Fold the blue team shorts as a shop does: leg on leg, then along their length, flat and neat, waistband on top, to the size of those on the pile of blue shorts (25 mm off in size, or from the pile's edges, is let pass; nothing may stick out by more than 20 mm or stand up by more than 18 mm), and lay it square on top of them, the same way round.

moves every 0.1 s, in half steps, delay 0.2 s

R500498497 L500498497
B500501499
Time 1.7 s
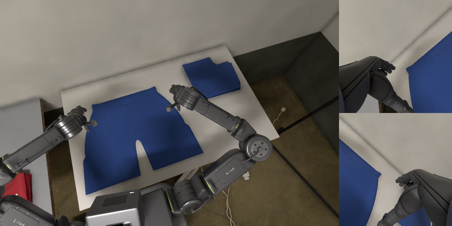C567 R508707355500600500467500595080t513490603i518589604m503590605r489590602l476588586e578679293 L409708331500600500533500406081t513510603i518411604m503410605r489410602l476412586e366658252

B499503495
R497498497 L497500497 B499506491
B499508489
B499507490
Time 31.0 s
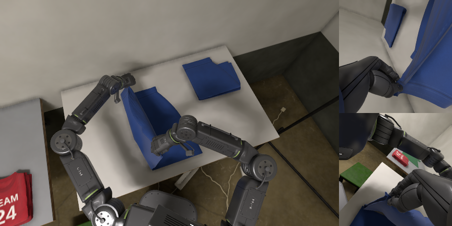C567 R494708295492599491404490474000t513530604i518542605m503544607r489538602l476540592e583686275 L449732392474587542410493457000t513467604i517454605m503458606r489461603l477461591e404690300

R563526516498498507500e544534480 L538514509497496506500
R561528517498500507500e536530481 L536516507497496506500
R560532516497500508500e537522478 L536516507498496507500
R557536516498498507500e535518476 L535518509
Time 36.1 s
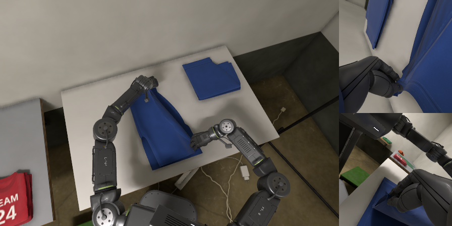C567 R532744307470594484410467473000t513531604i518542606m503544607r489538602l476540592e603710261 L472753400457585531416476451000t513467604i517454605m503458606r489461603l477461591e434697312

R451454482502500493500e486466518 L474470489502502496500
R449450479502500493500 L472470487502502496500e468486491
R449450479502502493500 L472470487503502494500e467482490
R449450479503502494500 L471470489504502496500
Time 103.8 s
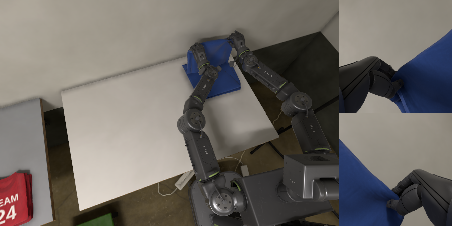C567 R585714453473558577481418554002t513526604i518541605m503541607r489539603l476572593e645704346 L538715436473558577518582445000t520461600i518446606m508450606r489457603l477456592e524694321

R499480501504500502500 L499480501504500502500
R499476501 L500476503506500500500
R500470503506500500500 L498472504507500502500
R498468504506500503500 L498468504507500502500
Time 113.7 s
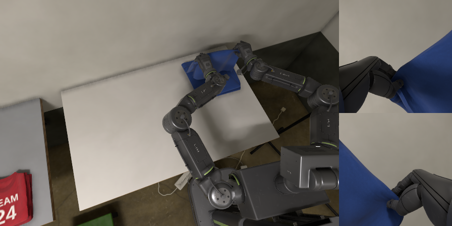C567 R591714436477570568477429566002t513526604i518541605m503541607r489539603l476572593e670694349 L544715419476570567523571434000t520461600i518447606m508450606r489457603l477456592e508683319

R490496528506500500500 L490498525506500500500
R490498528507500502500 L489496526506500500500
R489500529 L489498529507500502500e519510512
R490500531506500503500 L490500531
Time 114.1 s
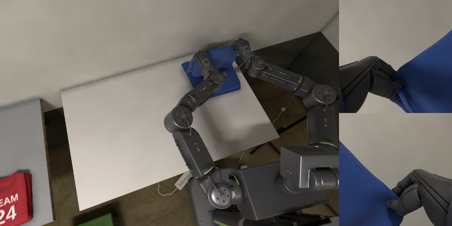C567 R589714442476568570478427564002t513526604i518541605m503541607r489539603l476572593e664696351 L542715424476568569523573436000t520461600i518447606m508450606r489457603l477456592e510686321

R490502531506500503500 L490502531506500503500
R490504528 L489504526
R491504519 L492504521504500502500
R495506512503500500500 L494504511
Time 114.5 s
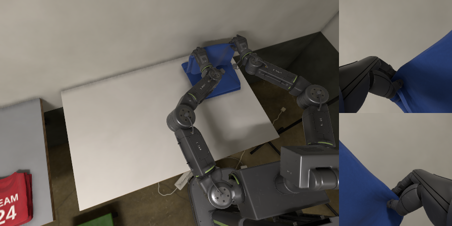C567 R587715447475566571479425562002t513526604i518541605m503541607r489539603l476572593e660698352 L540715429475566571522575438000t520461600i518447606m508450606r489457603l477456592e513687322

R497508506 L497506506
R501510501 L499510501
R499508499 L500510500
R500506497
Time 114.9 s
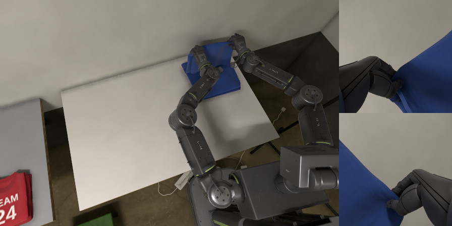C567 R585716450475565572479424561002t513526604i518541605m503541607r489539603l476572593e656701352 L539717433475565572521576439000t520461600i518447606m508450606r489457603l477456592e515689324

R500502497 L500502497
hold
hold
hold
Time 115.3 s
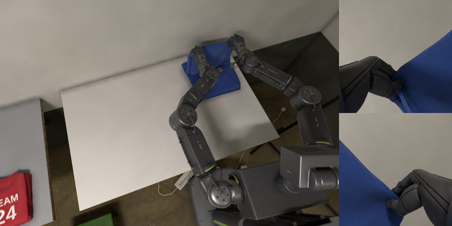C567 R585718451475564572479423561002t513526604i518541605m503541607r489539603l476572593e656702352 L539718433475565572521576439000t520461600i518447606m508450606r489457603l477456592e515690324

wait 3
R500498494e496494501 L500498494
R503498492 L502498493
R504498486499500499500 L504498486
R507498481 L507498481499500499500
R510500475497500500500 L508498474
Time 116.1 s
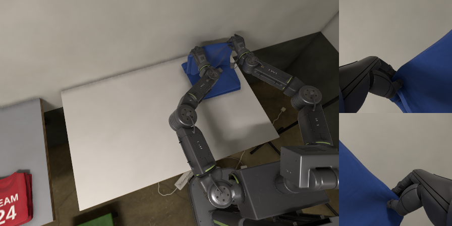C567 R585718450475564572479423561002t513526604i518541605m503541607r489539603l476572593e656701352 L539719433475565572521576439000t520461600i518447606m508450606r489457603l477456592e515690324

R510502469497500500500 L510500469e490490492
R512504465496500498500 L510502467497500500500
R512504462496500498500 L510504464496500498500
R513506461494500497500 L512506462494500497500
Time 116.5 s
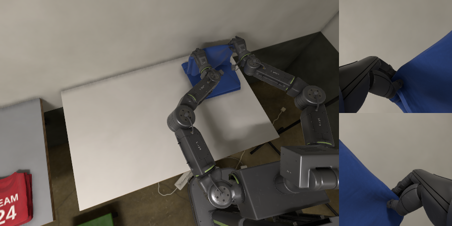C567 R587718446475566571479424562002t513526604i518541605m503541607r489539603l476572593e662700351 L540719428475565572521576438000t520461600i518447606m508450606r489457603l477456592e512689322

R512508462493500498500 L512508462
R512512462 L512512462496500498500
R512514462496500498500e526498493 L512514462494500500500
R512516462494500497500e522496494 L510516464493500498500
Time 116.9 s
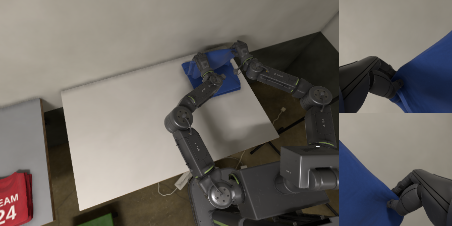C567 R589720439476568569478427564002t513526604i518541605m503541607r489539603l476572593e668700350 L543720422476567570522574436000t520461600i518447606m508450606r489457603l477456592e509688321

R512516465e517494495 L510516467
R510518467494500500500e517502495 L510518467496500498500e494504497
R510520469494500500500 L510518469496500498500e494502497
R509520471 L510520469496500498500e496500498
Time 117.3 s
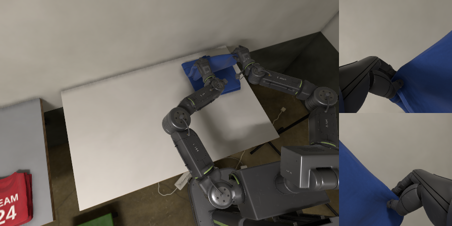C567 R591722434477570568477429566002t513526604i518541605m503541607r489539603l476572593e671699349 L544723417477570568523572434000t520461600i518447606m508450606r489457603l477456592e508688320

R509524471496500498500 L509524471496500498500e497506500
R508524474 L507526472
R507524475 L507524475
R507520481499500499500 L505522482499500499500
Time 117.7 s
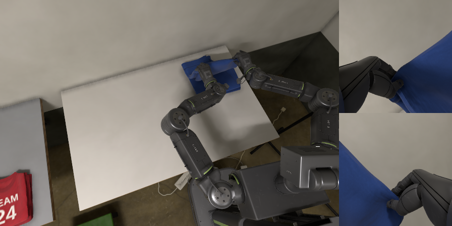C567 R593727429477572566477430568002t512526604i518541605m503541607r489539603l476572593e675700348 L546727411477572566523570432000t520461600i518447606m508450606r489457603l477456592e506688319

R505516485i495474484 L505516485
R503512489497500500500 L503512489499500499500
R500508492 L500508492
R500504494t507543473 L500504494
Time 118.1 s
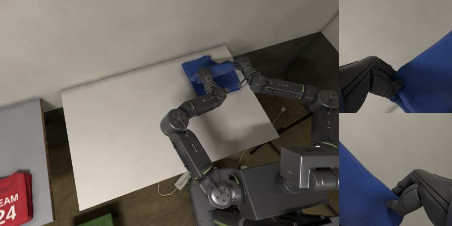C567 R594731425478573565476431569002t513526604i518541605m503541607r489539603l476572593e677703347 L548732408478572565524569431000t520461600i518447606m508450606r489457603l477456592e506690319

hold
L500498497
hold
hold
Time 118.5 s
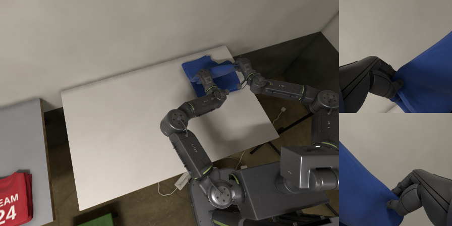C567 R595732425478573564476432569002t512525604i518540605m503541607r489539603l476572593e677703347 L548733407478573565524569431000t520461600i518447606m508450606r489457603l477456592e506691319

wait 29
R500500494 L500500494
R500504494 L502504493
R502506493 L500506492
R503508492 L500508492
R502508490 L502508490
R502510490499500499500 L502510490
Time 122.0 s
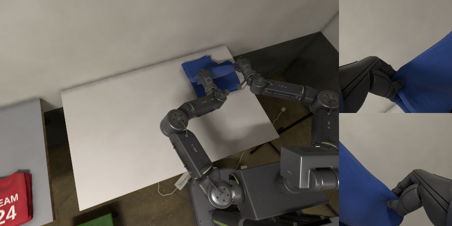C567 R595733424478573564476432569002t512525604i518540605m503541607r489539603l476572593e678703347 L548734407478573565524569431000t520461600i518447606m508450606r489457603l477456592e506691319

R502510490 L502510490497500500500
R503510489 L502510490
R503510489 L502508490e506500503
R502510490 L502508490
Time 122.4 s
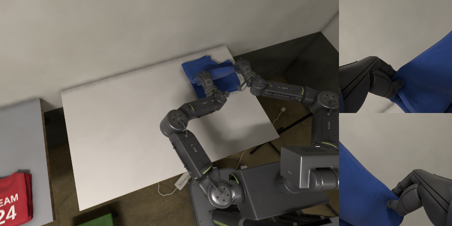C567 R595735423478574564476432570002t512525604i518540605m503541607r489539603l476572593e678704347 L548736405478573565524568431000t520461600i518447606m508450606r489457603l477456592e505692319

R502510490 L502508490
R500508492 L502510490
R502508490 L502510490
R502510490 L502510490
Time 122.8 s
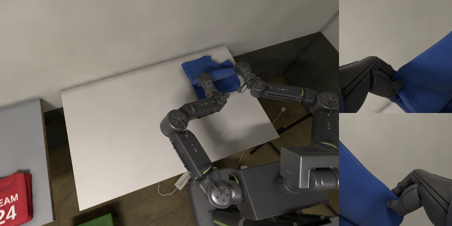C567 R596737421478574564476432570002t512525604i518540605m503541607r489539603l476572593e679706346 L549738404478574564524568430000t520461600i518447606m508450606r489457603l477456592e506692319

R502510490499498499500 L502510490500498500500
R503510492 L502510490
R503510492e500500500 L503510492
R502510490 L503508492499500499500
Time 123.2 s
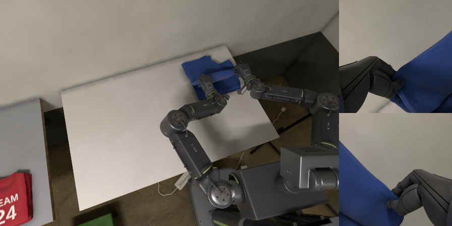C567 R596739420478574564476433570002t512525604i518540605m503541607r489539603l476572593e680707346 L549740403478574564524568430000t520461600i518447606m508450606r489457603l477456592e506694319

R502508490 L502508490
R502510490 L502510490
R503510492 L502510490
R503510492 L502510490
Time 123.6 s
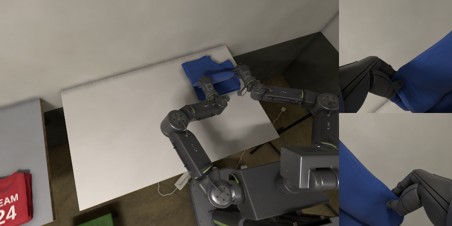C567 R596741419478574563475433570002t512525604i518540605m503541607r489539603l476572593e680707346 L550742401478574563524567430000t520461600i518447606m508450606r489457603l477456592e506695320

R502510490 L502510490e506498503
R502510490 L502510490e506496503
R502510490 L502508490500500500500e511496506
R502510490 L502510490e510488505
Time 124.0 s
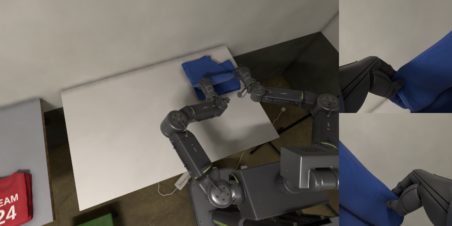C567 R597743418478574563475433570002t512525604i518540605m503541607r489539603l476572593e681709345 L550744400478574563524567430000t520461600i518447606m508450606r489457603l477456592e506696320

R500510492 L502510490e518478508
R500510492 L503510492e521472508
R503510492 L503510492e525474510
R503510492 L500510492e524476508
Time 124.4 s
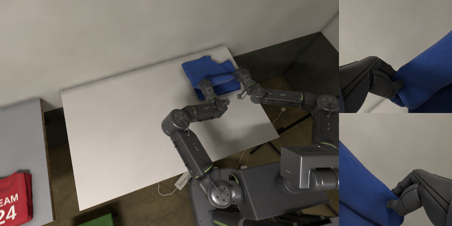C567 R597745416478574563475433570002t512525604i518540605m503541607r489539603l476572593e682710345 L551746399478574563524567430000t520461600i518447606m508450606r489457603l477456592e508693321

R502510490 L502510490e524478508
R502510490 L502508490e522480507
R502510490 L502508490e522480507
R502510490 L500510492e522482507
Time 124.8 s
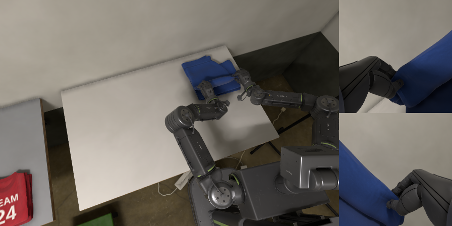C567 R598747415478574563475433570002t512525604i518540605m503541607r489539603l476572593e682711345 L551748397478574563524567430000t520461600i518447606m508450606r489457603l477456592e512688322

R500510492 L500510492e526486508
R502510493 L500510492e525486507
R502510493 L503510492e525488507
R503510492 L500510492e522490507
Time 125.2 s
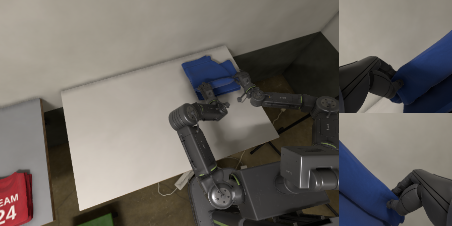C567 R598750413478574563475433570002t512525604i518540605m503541607r489539603l476572593e683712344 L552750396478574563524567430000t520461600i518447606m508450606r489457603l477456592e517684324

R502510490 L500510492e521488505
R502510490 L500510492e525492507
R500510492 L503512492e525494507
R502510493 L502512493e525496507
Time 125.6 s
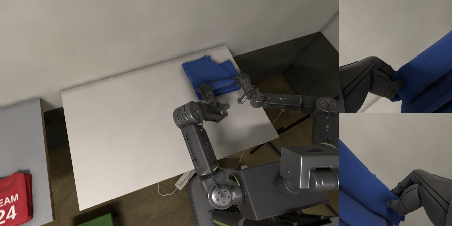C567 R599751412478574563475433570002t512525604i518540605m503541607r489539603l476572593e683713344 L552752395478574563524567430000t520461600i518447606m508450606r489457603l477456592e520682324

R502512493 L502512493e525498507
R502512493 L500512492e521496505
R500512492 L500510492e524496505
R502512493 L499510493e521500505
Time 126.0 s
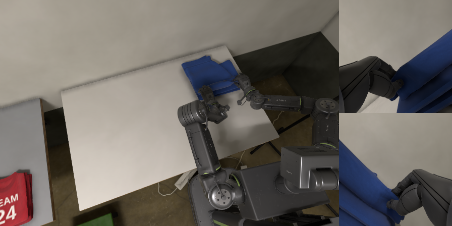C567 R599753411478574563475433570002t512526604i518540605m503541607r489539603l476572593e683714343 L552754394478574563524567430000t520461600i518447606m508450606r489457603l477456592e524681325

R500512494 L500512494
R500512494 L500512497497500500500
R500512494 L500512497
R500510494
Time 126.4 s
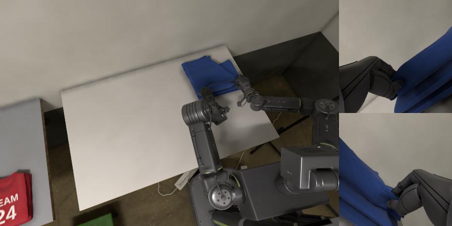C567 R600756410478574563475433570002t512525604i518540605m503541607r489539603l476572593e684716343 L553756393478574563524567430000t520461600i518447606m508450606r489457603l477456592e527680326

R500508497 L499508499
L499506499
hold
R500500500 L499500499
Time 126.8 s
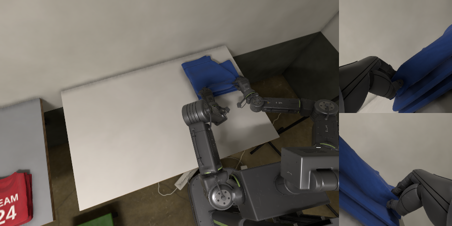C567 R600757409478574564475433570002t513525604i518540605m503541607r489539603l476572593e684717343 L553757392478575563524566429000t520461600i518446606m508450606r489457603l477456592e528681326

R499500501
L497500500
hold
hold
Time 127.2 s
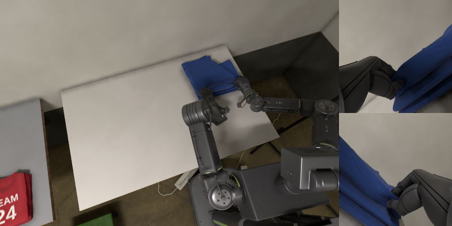C567 R600757410478574564475433570002t513525604i518540605m503541607r489539603l476572593e684716343 L553757392478575563524566429000t520461600i518446606m508450606r489457603l477456592e527681326

hold
R500500500499502501500 L499500501
R500498500t505538480i497481489m502490493r500503500l500502499 L499496501501500499500t498477486i498524489m496512493r500498500l499497501
R499494499t502518493i499500498m500505497r498515502l500498500 L499494499t495497498i499509496m497501497r500492500l499490501
R499492496t500495500i500518501m500518499r500521500l501492500 L499492496t493519504i499493499m497489499r500483500l500482500e504492499
R500488492497500500500t500488501i500522500m501519500r500521500l501495500 L502490490t492525505i499490499m499486500r500480500l501482499e509486498
